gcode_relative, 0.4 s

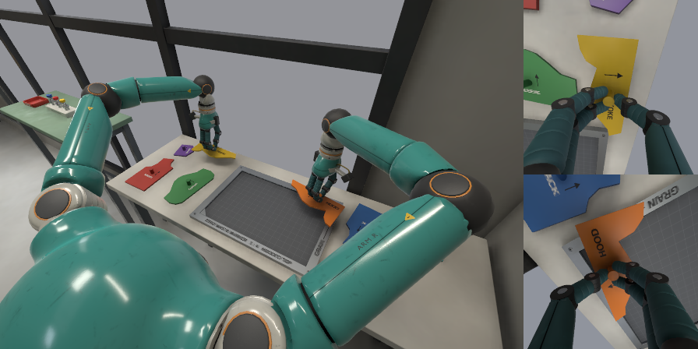R 528 -176 78, -6 1 -100, -91 41 6, 3, tips 0 -11 144, 12 10 146, -12 9 145. L 586 288 69, -4 -1 -100, 100 6 -4, 5, tips 0 12 146, 12 -12 147, -12 -9 146. Base. Camera 12 -284 597, 64 39 -66, 50 -86 -2

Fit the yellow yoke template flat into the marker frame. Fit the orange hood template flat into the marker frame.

T1 G91 G1 X11.4 Y31.2 Z-17.3 A0.8 B0.1 C8.0 S0.0
T2 G91 G1 X0.0 Y0.0 Z0.0 A0.0 B0.0 C0.0 S3.5
T2 M100 (thumb) 0.0 1.2 -0.3
T2 M100 (index) 0.0 -1.9 0.6
